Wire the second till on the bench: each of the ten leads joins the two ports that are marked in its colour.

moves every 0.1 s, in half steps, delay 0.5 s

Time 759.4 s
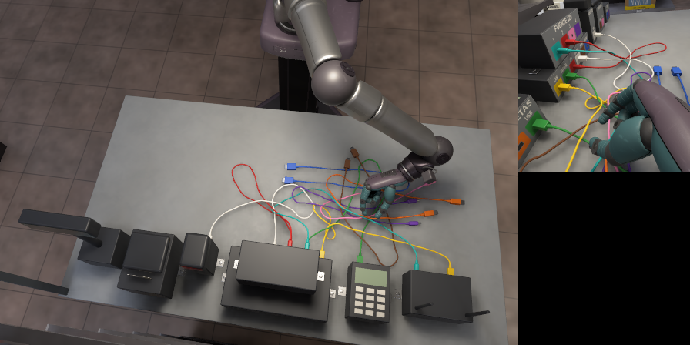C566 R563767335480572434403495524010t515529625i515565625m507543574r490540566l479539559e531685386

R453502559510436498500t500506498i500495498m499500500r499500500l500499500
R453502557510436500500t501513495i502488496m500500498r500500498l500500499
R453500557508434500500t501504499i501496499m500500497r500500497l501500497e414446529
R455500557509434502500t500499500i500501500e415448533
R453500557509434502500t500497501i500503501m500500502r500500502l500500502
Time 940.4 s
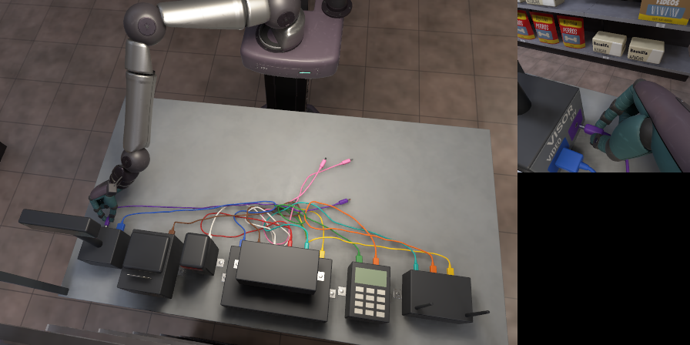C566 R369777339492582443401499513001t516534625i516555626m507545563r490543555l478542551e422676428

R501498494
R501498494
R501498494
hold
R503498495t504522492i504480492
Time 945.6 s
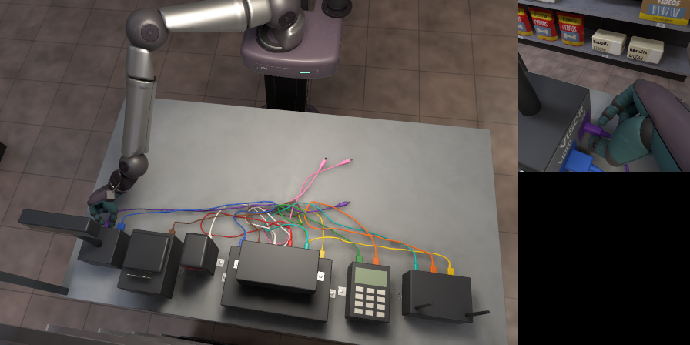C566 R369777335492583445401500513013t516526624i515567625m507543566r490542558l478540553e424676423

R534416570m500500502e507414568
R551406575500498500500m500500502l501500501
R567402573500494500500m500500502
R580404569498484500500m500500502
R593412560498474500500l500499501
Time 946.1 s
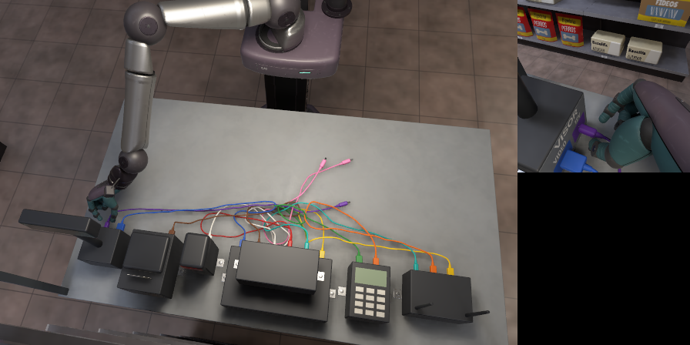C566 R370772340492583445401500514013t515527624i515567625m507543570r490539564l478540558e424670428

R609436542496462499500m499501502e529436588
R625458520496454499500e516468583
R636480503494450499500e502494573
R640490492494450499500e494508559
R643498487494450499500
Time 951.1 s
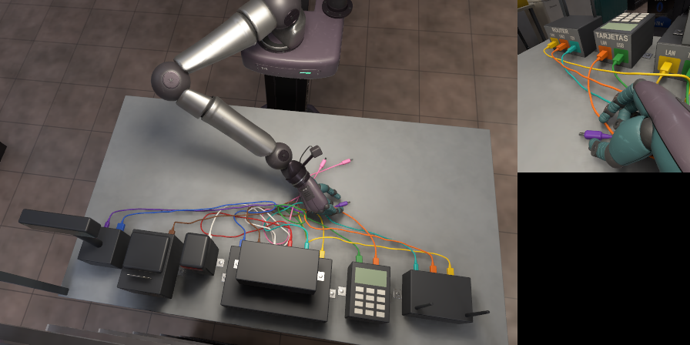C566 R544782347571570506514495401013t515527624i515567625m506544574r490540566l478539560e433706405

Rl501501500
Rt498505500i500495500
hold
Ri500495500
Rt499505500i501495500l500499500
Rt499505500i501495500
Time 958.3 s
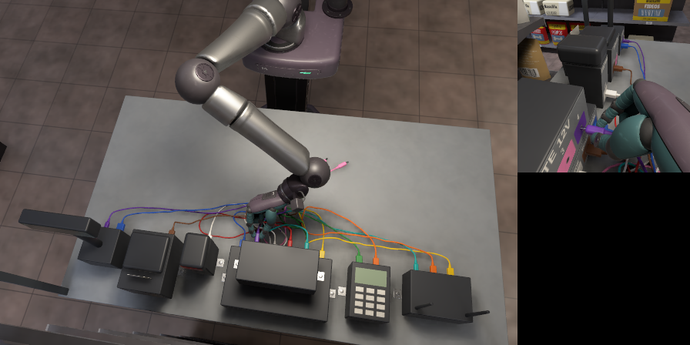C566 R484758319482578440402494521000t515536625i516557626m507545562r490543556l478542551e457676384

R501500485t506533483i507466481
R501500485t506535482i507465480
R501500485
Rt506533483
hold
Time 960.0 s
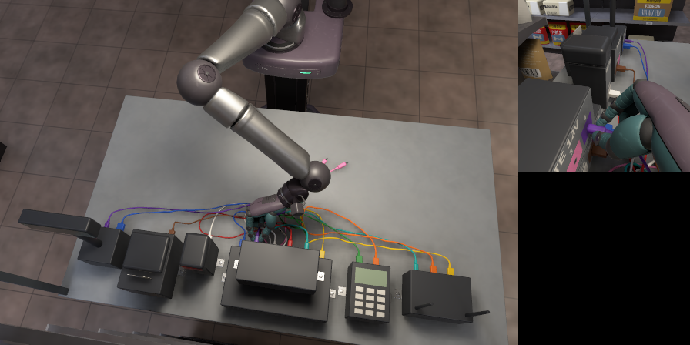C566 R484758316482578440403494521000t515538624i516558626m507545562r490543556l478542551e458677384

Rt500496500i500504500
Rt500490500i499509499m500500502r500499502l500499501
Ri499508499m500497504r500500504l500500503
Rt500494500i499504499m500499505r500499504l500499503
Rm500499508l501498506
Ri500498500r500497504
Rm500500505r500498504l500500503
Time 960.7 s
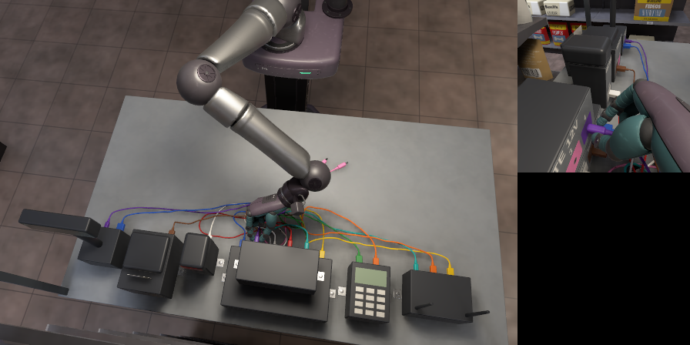C566 R484758316482578440402494521004t515534625i516562626m507545562r490543556l478542551e458676384

R500488510r500499504l500500502
R504472526m500500502r500500502
R510458547500492500500r500500502
R519454568498476500500e467454538
R524468573498460500500e461456545
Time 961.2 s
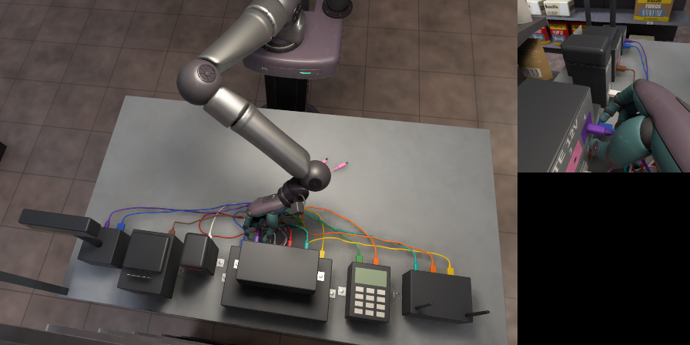C566 R484758316482578440402494521013t515527625i515567626m507543571r490541562l479539558e458676384

R527490566498448500500e459464546
R528508555498440500500e461470545
R529518549498436498500e459476548
R531520549498434498500e460480550
R531520547498434498500
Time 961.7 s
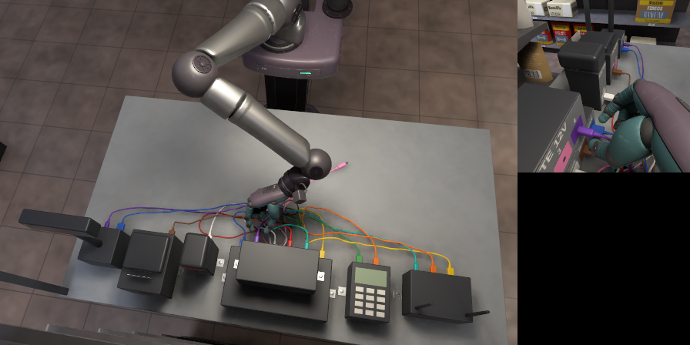C566 R487752324487578438401494513013t515527625i515566626m507543574r490540566l478539559e453669389

R531520547498434498500
R530522545497434497500
R532522544497434497500
R532522544497434497500
R532520544497434497500e453506565
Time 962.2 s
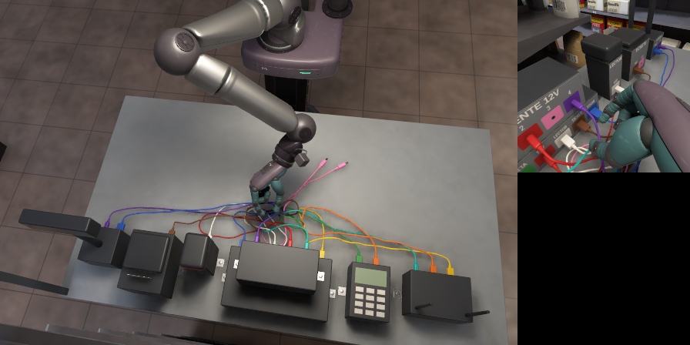C566 R494754335515577437405494469013t515527625i515566626m507543574r490540566l478539559e445664399

R532520542497434497500e455514565
R532522542498434498500e451520568
R531522540500434498500
R533522540499436496500
R533520538499436496500
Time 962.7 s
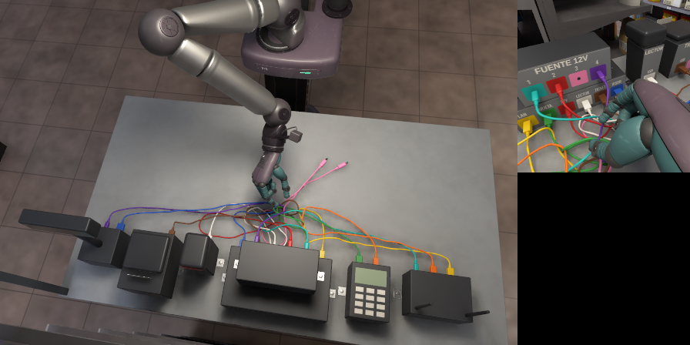C566 R502759345544575451431494428013t515527625i515566626m507543574r490540566l478539559e436663411

R533522538499434496500
R533522538500434498500
R533522538500434498500
R534522536500436498500
R534522536501436496500
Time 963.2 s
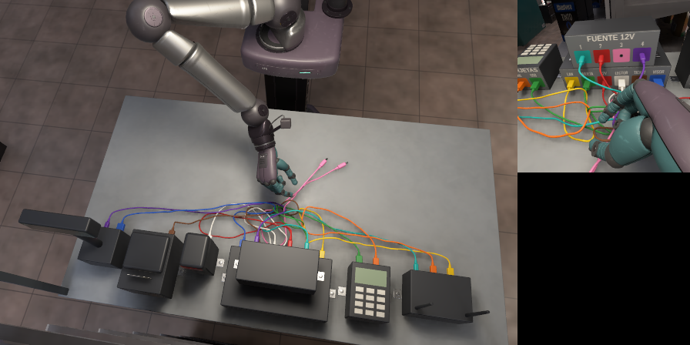C566 R510763355564573477472495404013t515527625i515566626m507543574r490540566l478539559e426669424

R534520536501434496500
R537518537501436496500
R536518535502440498500
R532516532502450498500
R525512523502460498500
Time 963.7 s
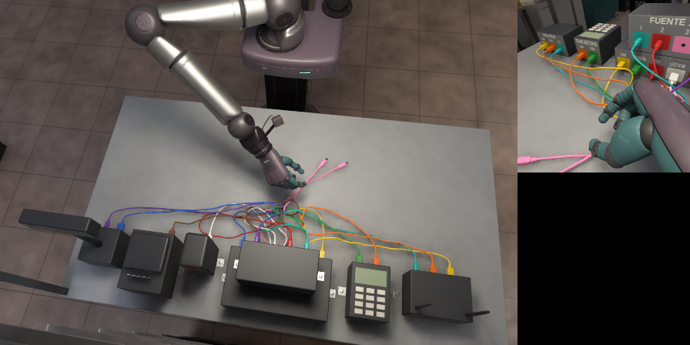C566 R517768364569572510520495402013t515527625i515566626m507543574r490540566l478539559e418693438

R518508517500474500500
R510504510500486500500
hold
hold
hold
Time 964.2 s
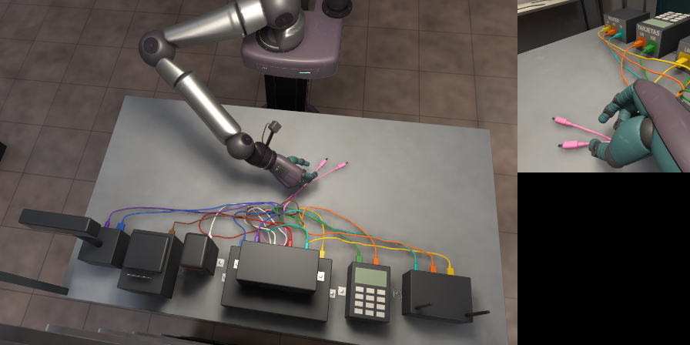C566 R524772373559570539559495419013t515527625i515566626m507543574r490540566l478539559e420710434

R515510513
R530522524
R540538532
R537546531
R527546521
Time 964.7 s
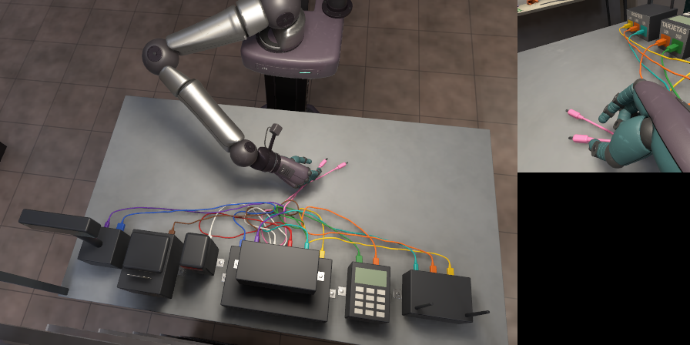C566 R525773374556570544566495425013t515527625i515566626m507543574r490540566l478539559e421711432

R515538513
R505524505
hold
R500504502
Rt499500500
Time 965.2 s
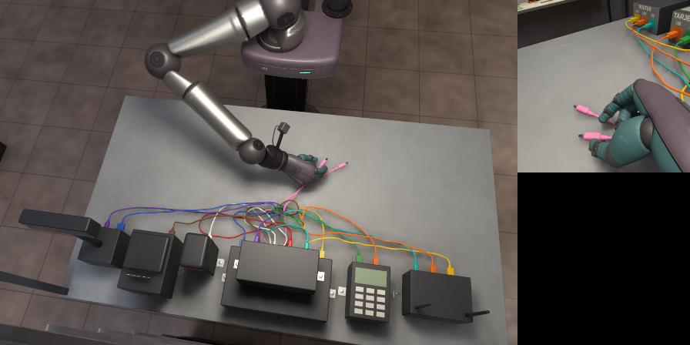C566 R532781379556570544566495425013t515527625i515566626m507543574r490540566l478539559e422715430

Rt498500500
hold
Rt498505500i500494500
hold
Rt498505500i500494500
Rt498505500i501494500
Rt498505500i501494500
Rt498505500i501494500
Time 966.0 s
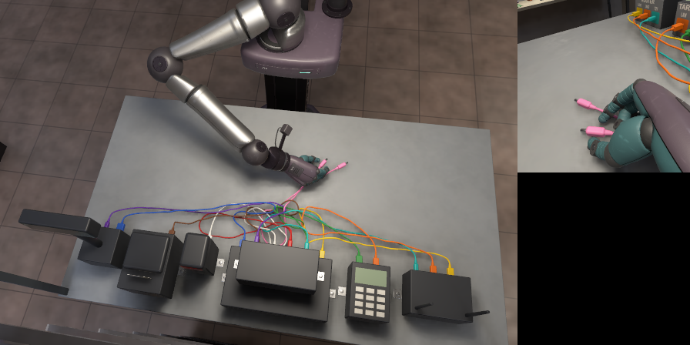C566 R532784380556570544566495425012t517527624i515566626m507543574r490540566l478539559e423717430

Rt498505498i501494498
Rt498515495i502485495m500500498r500500498l501500499
Rt500524491i504477490m500500497r500500497l501500497
Rt500526490i505475489m500500497
R500492502m500500497r500500497
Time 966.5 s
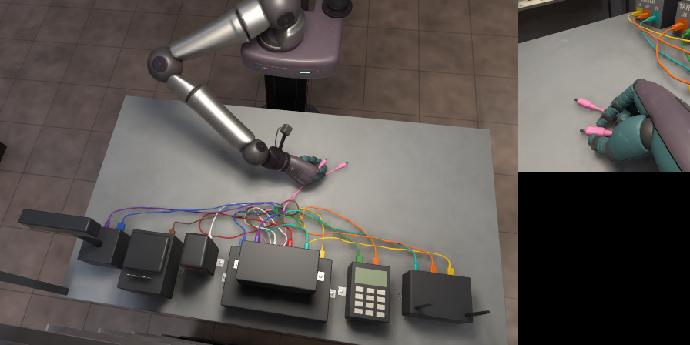C566 R532784380556570544566495425002t518533625i516558626m507543574r490540566l478539559e423717430

R500480502m500500497r500500497l500500498
R500464502t500522492i504479491m500500497l500500498
R500450502t499515495i502485494m500500497r500500497l500501498
R500446502t499513496i502488496m500500497l500501498
R500450502m500500497r500501497l500501498e494470501
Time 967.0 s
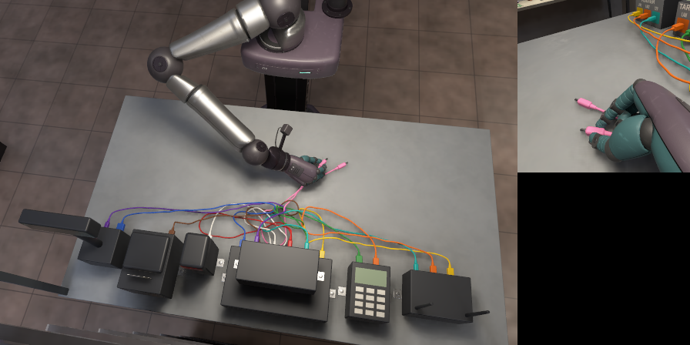C566 R533784380556570544566495425000t518534625i516555626m507543571r490540563l479539556e423717430

R500462502m500500497l500501498
Rm500501498l500501498
Rm500501498r499501499
hold
R502498502500498500500
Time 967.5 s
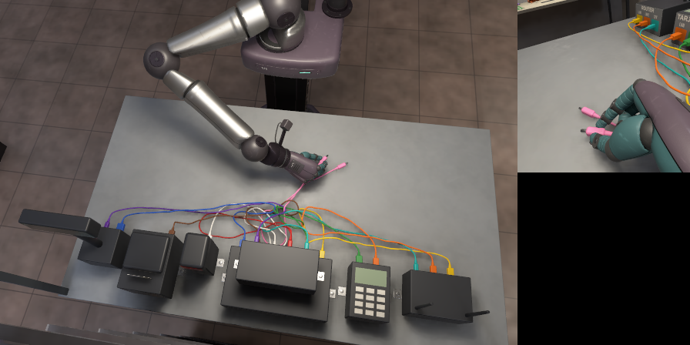C566 R533776380556570544566495425000t516534625i516556626m507544566r490540559l479540553e421710430

Rr500501499
hold
R500498500500502500500t501515495i503485494r500502499
R493496495500510500500t501518494i504481493
R488494490500522500500t501519494
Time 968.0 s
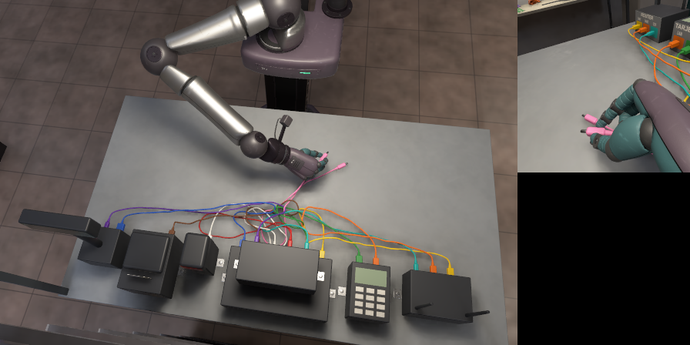C566 R533772380556570544566495425001t516534625i516556626m507545563r490541557l478542551e421708430

R480490484500534500500
R477488478500544500500i497481492
R473486471500554500500t505518494
R470484468500560500500t508518494
R468484466500564500500
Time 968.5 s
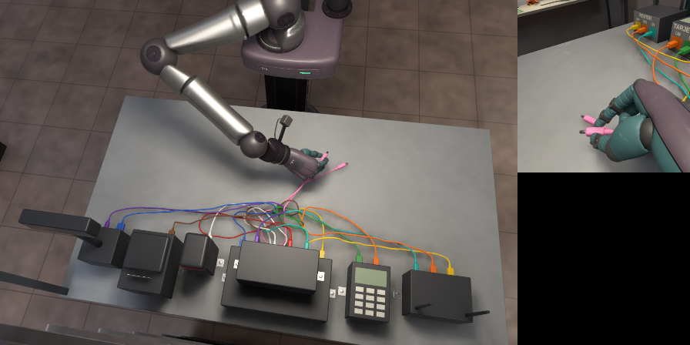C566 R532771379558570542562495422000t515535625i522555627m507545563r490543556l478542551e420707431

R468482466500566500500t502520493
R468482466498566498500
R468482464498566500500t499522492i504479491
R468482464498566500500t500525490i504476489
R470484464500566500500t501528488i505472487
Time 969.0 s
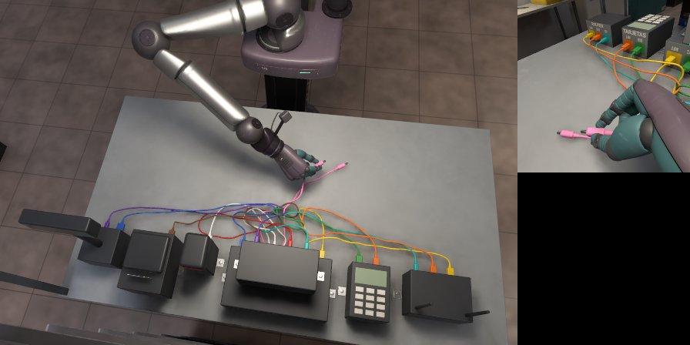C566 R527769372569570517528495404001t518534625i516556626m507545563r490543556l478542551e419692433

R470484466500566500500t502532486i506470485
R470484466500566502500t503534484i506467482
R472484465500566502500t503537481i507464479
R474484465500566502500
R476484464498566500500e529540434
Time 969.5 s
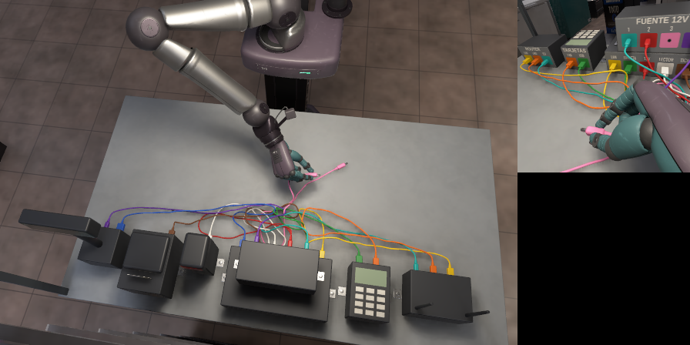C566 R520765362570569482480495402000t517535625i517555626m507545563r490543556l478542551e426674421

R476482464498566500500e531550436
R476482464500566500500e532556440
R477484462500566500500
R477484462500566500500
R477484460500566500500
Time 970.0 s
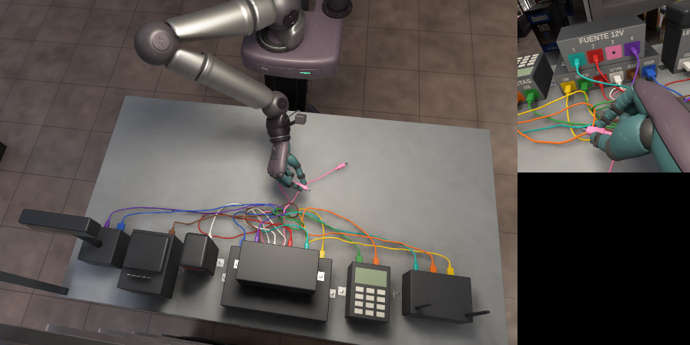C566 R513761353553570452437495423000t517536625i516556626m507545563r490543556l478542551e433676408

R477482460500566500500
R477482460500566500500e558536445
R479482460500566500500e563510443
R479484458500564500500t503533484i507466482e574482443
R478488454498562500500t501526490i505474488m500501499r500500499l500501499e578466446
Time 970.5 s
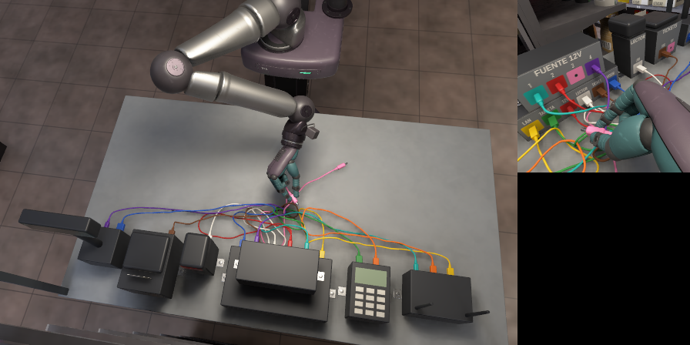C566 R507758344525570432408495461000t517536625i516556626m507545563r490543556l478542551e441687395

R476492448498558500500t500519493i503481492e578462452
R479504439500546500500e570460462
R482516434500532500500e563460470
R485520442e553462478
R490516453t501522492i504477490l500499501e542466485
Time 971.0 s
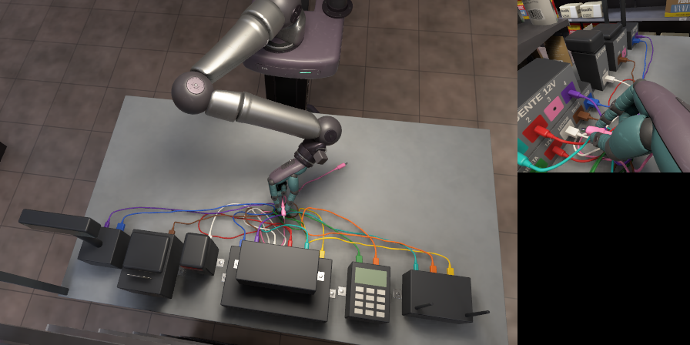C566 R500755334491570429400495508000t517536625i516556626m507545563r490543556l478542551e454688384

R492508473t502526490i505473488m500500501r500500501e528482490
R496502489t501524491i504475489e515492495
Rt501519493i503480492l501500500
hold
hold
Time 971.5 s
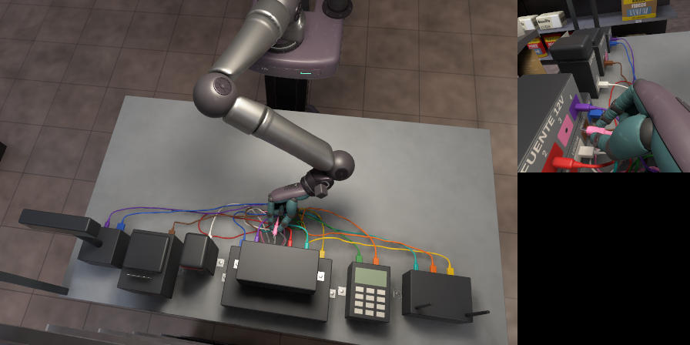C566 R496758322475569433405495531001t516535625i516556626m507546562r490543555l478542550e468680378

hold
hold
hold
hold
R496498501500498500500
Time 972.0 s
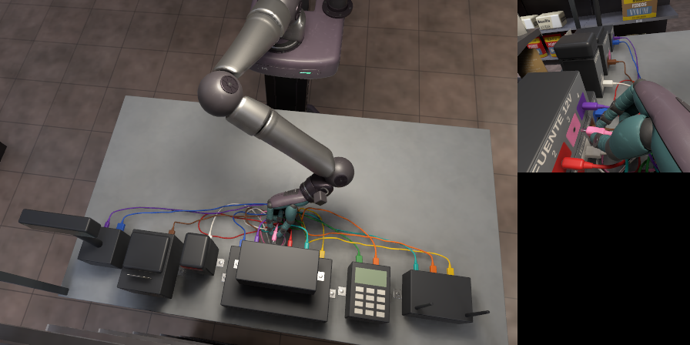C566 R496758320474569433405495531001t516535625i516556626m507546563r490543556l478542551e469679377

R493498497502494500500
R492498493502492500500
R492498493502490500500
R494498493
R497498495
R499498494
R499498494
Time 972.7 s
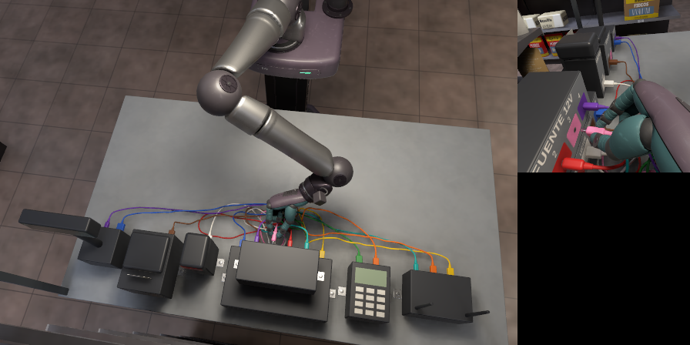C566 R495758319476570433404495528001t516535625i516556626m507546563r490543556l478542551e468678378

R498498492
R498498492
R498500490
R500500490t503523491i504477490
R499500488t504526489i505474488
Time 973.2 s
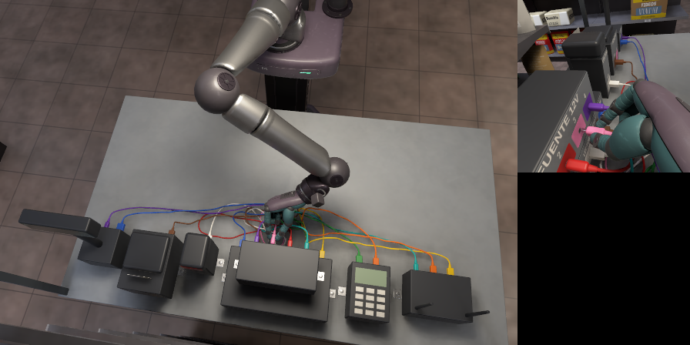C566 R495758317478570432403494525001t516535625i516556626m507546563r490543556l478542551e468677378

R499500488t505529488i506470486
R499500486t505532486i506467483
R497500486t506535483i508464480
R497500484t506535482i508462478
R499500486
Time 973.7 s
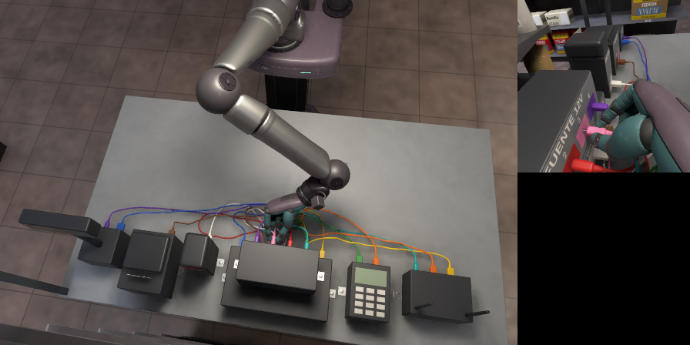C566 R495758316478570432403494525000t515536625i516556626m507546563r490543556l478542551e468677378

Ri508463479
hold
R498500490
hold
hold
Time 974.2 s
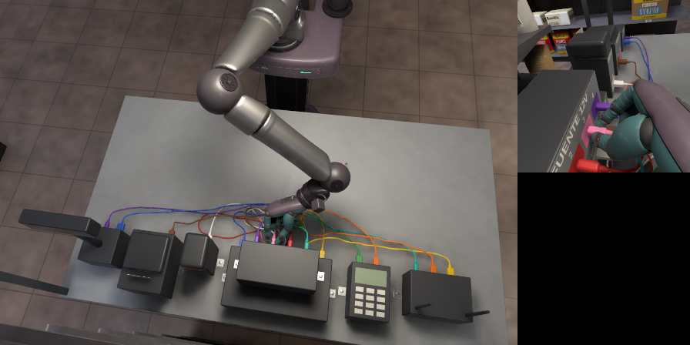C566 R495758314478571433403494525000t515537624i516557627m507546563r490543556l478542551e469678377

R497500497
R498500500t508534483
R499498504
R497498507
R499498506
hold
R499498504t505528488i506469485m500500499r500500499
Rt504520492i504477490r500501499
Rt504517494i503479492
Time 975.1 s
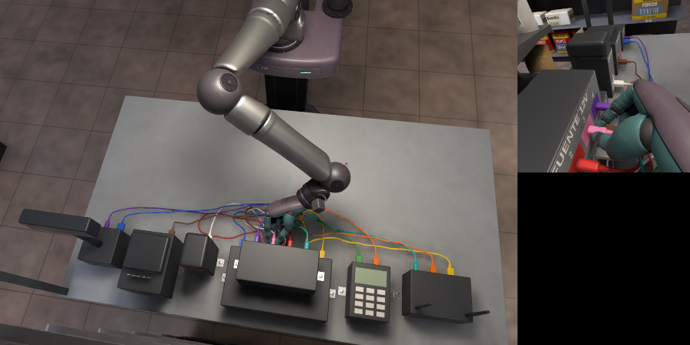C566 R495758315478570432403494525000t515537624i516557627m507546563r490543556l478542551e469677378

Ri503479492
Rt501509498i497488496
Rt500499500i490506501r500499500
Rt500495501i493513503
Rt500492500i497513502
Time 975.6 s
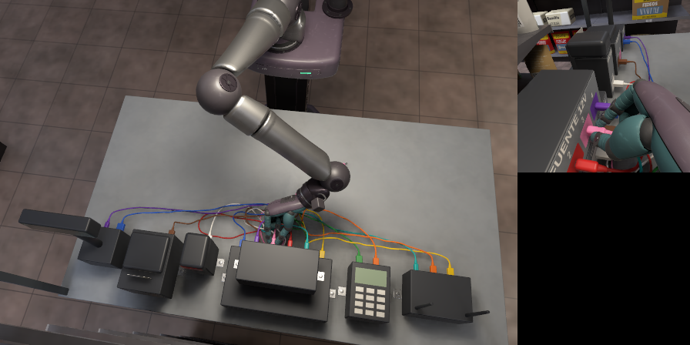C566 R495759315478570432403494525000t517536625i521557627m507546562r490544555l478542551e469677378

Rt500489500i497520502m500499503r500499502l500499501
Rt499492500i496523501m500498507r500498506l501498505
Ri495523501m500499508r500499505l500499504
Ri497508500m499499507r500499503l501498504
Ri500497500m499500505r500500502l500499504
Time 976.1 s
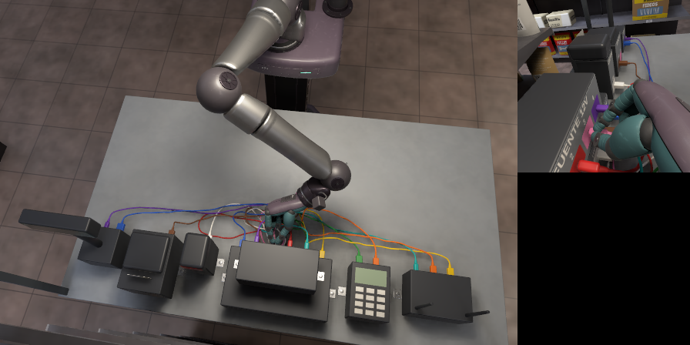C566 R495757315478569431403494525000t516535625i518550624m507546562r490543556l478542551e469677378

Ri501494501m500500502l501499504
Rt500501500i501495500m500500502r500500502l500500503
Ri500497500m500500502r500500502
R500488510
R504470526r500500502
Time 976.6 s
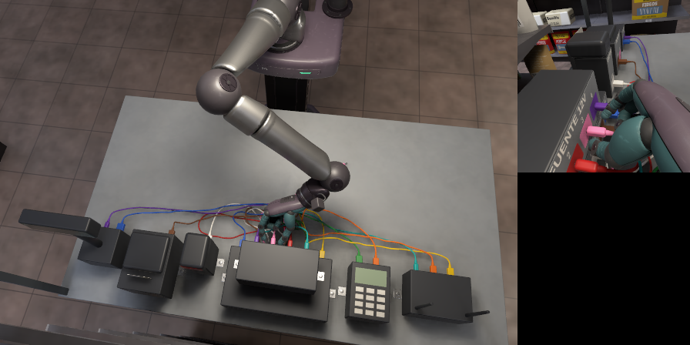C566 R495758315478570432403494525016t515527625i514572625m506543572r490541561l479539556e468677378

R511458549500492500500
R520456571500476500500e473458526
R528470580500460500500r500499501
R533492575500448500500
R535512566500440500500
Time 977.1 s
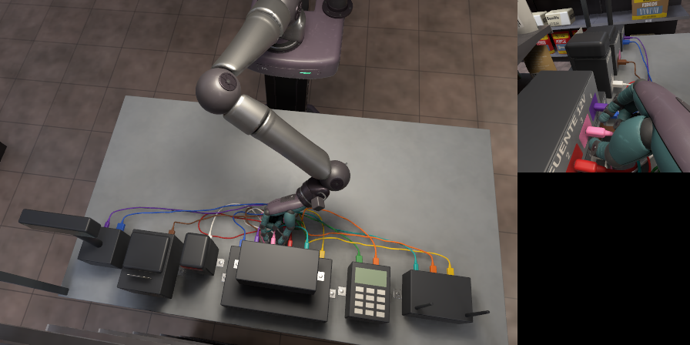C566 R495757316478570432403494525012t515527625i515567626m506543574r490541564l478539559e468676378

R537522559500436500500
R537526557500434500500
R537526557500434498500e467486528
R537526557500434498500e465488528
R537524556500434500500e464490530
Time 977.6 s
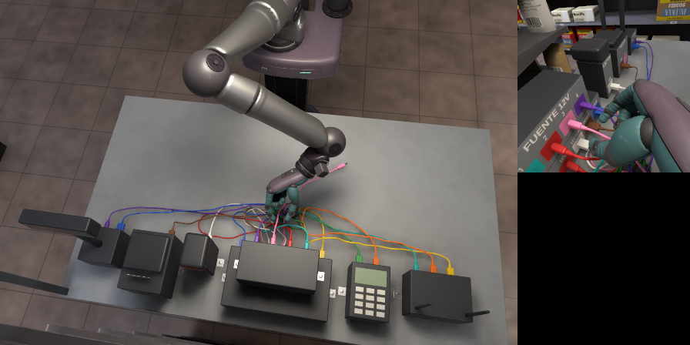C566 R502752331498570429400494497012t515527625i515567626m506543574r490540566l478539559e462667384

R539524555500434500500
R538524553500434500500
R538524553500434500500
R540524553500432500500
R540526553500432500500
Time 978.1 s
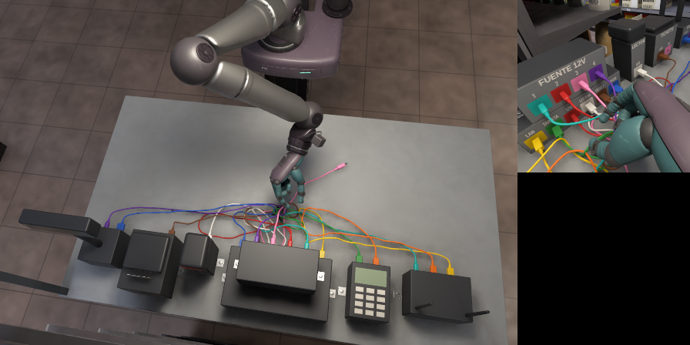C566 R511758343532570436413494451012t515527625i515567626m506543574r490540566l478539559e456664389

R540526553500432500500
R540524551500434500500
R542524550500434500500
R542524550500434500500
R544526550500434500500
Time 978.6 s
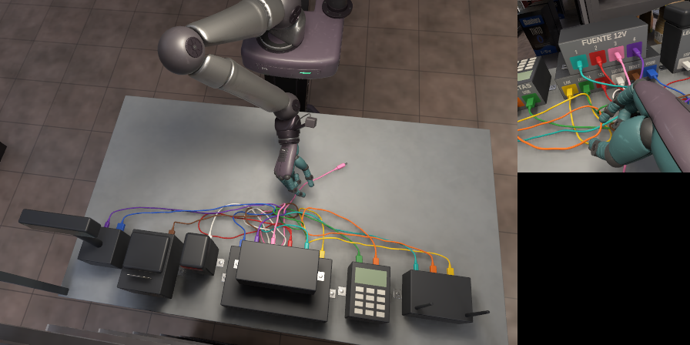C566 R520763354558570459447494415012t515527625i515567626m506543574r490540566l479539559e449663395

R541524548500436500500e462534525
R538524543500440500500e464540522
R532520536500448500500
R526516527500458500500
R518510519500472500500
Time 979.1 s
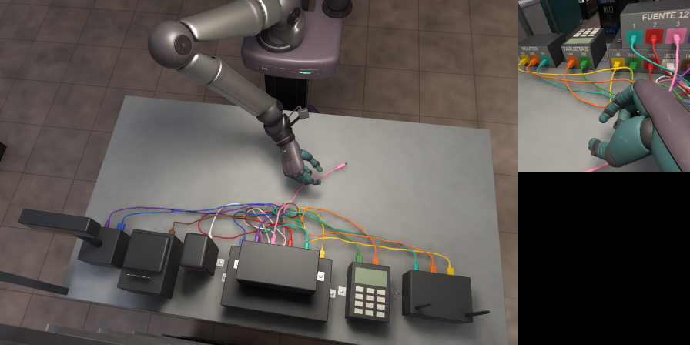C566 R530769367571570491493494400012t515527625i515567626m506543574r490540566l479539559e443665400

hold
hold
hold
hold
hold
